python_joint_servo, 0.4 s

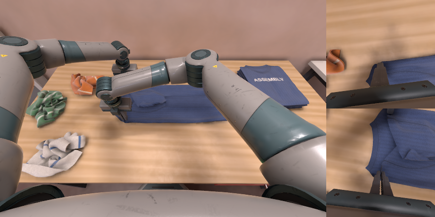R joints 80 -11 -103 85 74 -79 100, 493 208 817, 12 0 -99, 0 -100 0, 5. L joints 87 28 -110 75 89 -65 49, 724 208 817, 8 0 -100, 0 -100 0, 0. Torso joints 715. Base. Head 0 55. Camera 127 2 1429, 57 0 -82, 0 -100 0
right.servo_j([1.397, -0.198, -1.806, 1.490, 1.288, -1.374, 1.749])
right.gripper.move(0.005)
left.servo_j([1.520, 0.491, -1.922, 1.318, 1.549, -1.140, 0.858])
left.gripper.move(0.000)
torso.move(0.715)
base.move(0.000, 0.000, 0.000)
head.move(-0.001, 0.960)

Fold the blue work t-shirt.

right.servo_j([1.395, -0.198, -1.810, 1.489, 1.285, -1.375, 1.749])
right.gripper.move(0.006)
left.servo_j([1.526, 0.498, -1.899, 1.309, 1.588, -1.160, 0.828])
left.gripper.move(0.042)
head.move(0.002, 0.959)
